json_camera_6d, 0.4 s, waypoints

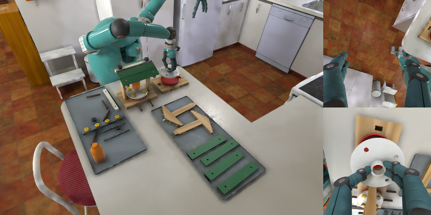R 49 -255 1337, 0 73 68, 68 50 -54, 24, tips 0 -20 144, 12 20 146, -12 22 146. L 275 -687 1492, 1 73 69, -64 53 -56, 126, tips 0 75 145, 12 -74 147, -12 -74 147. Base. Camera 874, 0 -72 -69
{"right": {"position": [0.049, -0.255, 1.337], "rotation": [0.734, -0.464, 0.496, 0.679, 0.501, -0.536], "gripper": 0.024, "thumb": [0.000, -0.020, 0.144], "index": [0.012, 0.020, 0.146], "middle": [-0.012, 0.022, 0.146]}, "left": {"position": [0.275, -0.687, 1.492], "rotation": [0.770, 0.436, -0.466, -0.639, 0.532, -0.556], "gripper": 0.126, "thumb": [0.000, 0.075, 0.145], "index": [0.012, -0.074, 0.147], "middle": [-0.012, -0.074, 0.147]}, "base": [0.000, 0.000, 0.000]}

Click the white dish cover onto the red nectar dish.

{"right": {"position": [0.055, -0.232, 1.378], "rotation": [0.686, -0.504, 0.524, 0.727, 0.467, -0.503], "gripper": 0.010, "thumb": [0.000, 0.007, 0.131], "index": [0.012, -0.002, 0.137], "middle": [-0.012, -0.003, 0.136]}, "left": {"position": [0.274, -0.687, 1.493], "rotation": [0.770, 0.439, -0.463, -0.638, 0.533, -0.556], "gripper": 0.126, "thumb": [0.000, 0.075, 0.145], "index": [0.012, -0.074, 0.147], "middle": [-0.012, -0.074, 0.147]}, "base": [0.000, 0.000, 0.000]}
